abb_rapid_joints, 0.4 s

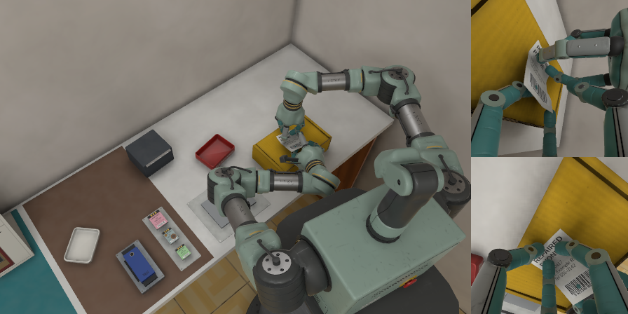R joints 87 28 -95 91 -124 101 18, 534 -134 95, 1 0 -100, -97 -23 -1, 18, tips 0 -17 147, 16 8 147, -16 8 147. L joints 66 -1 -103 116 40 -121 -27, 464 -148 113, 85 -31 -42, 48 15 86, 45, tips 0 35 147, 23 -14 146, -26 -15 147. Torso joints 408. Base. Camera -135 411 1195, 50 -26 -83, -45 -89 0
T_ROB_R: MoveAbsJ [87.4,28.5,-95.1,90.8,-124.0,100.5,18.3], vmax, fine, tool0;
T_ROB_R: g_MoveTo 18.5;
T_ROB_R: Set_thumb [0.0,-16.7,146.5];
T_ROB_R: Set_index [15.9,7.7,146.6];
T_ROB_R: Set_middle [-15.6,7.6,146.6];
T_ROB_L: MoveAbsJ [65.7,-0.6,-102.5,115.7,39.6,-121.4,-27.0], vmax, fine, tool0;
T_ROB_L: g_MoveTo 44.8;
T_ROB_L: Set_thumb [0.0,34.7,146.9];
T_ROB_L: Set_index [22.6,-13.9,146.5];
T_ROB_L: Set_middle [-26.3,-14.7,147.3];
Set_torso [407.8];
Set_base [0.0,0.0,0.0];

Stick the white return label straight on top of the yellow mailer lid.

T_ROB_R: MoveAbsJ [87.0,28.3,-95.4,90.5,-124.0,100.3,18.1], vmax, fine, tool0;
T_ROB_R: g_MoveTo 23.7;
T_ROB_R: Set_thumb [0.0,-20.3,148.3];
T_ROB_R: Set_index [17.9,8.7,147.6];
T_ROB_R: Set_middle [-16.4,9.1,147.2];
T_ROB_L: MoveAbsJ [57.1,-0.1,-97.6,127.2,45.9,-141.7,-23.7], vmax, fine, tool0;
T_ROB_L: g_MoveTo 68.7;
T_ROB_L: Set_thumb [0.0,39.0,146.8];
T_ROB_L: Set_index [43.4,-24.2,145.0];
T_ROB_L: Set_middle [-34.1,-19.4,147.1];
Set_base [0.0,0.1,0.0];
